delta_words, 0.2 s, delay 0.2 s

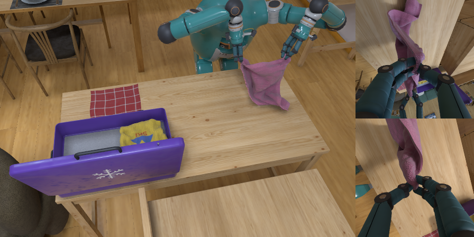R 285 819 987, 23 96 -18, -13 -15 -98, 0, tips 0 -8 146, 12 5 148, -12 3 146. L 504 811 1001, -38 86 -33, 8 -32 -94, 0, tips 0 7 145, 12 -4 146, -12 -3 147. Base. Camera 1097, 1 79 61, 100 -1 0

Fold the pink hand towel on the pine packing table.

R left 31 up 32 near 24 tipnear 5 ccw 10t500533478i500472483m500476485 L left 15 up 28 near 1 tipaway 1 ccw 6 open 1t500469479i500524486m500526485 B500500500
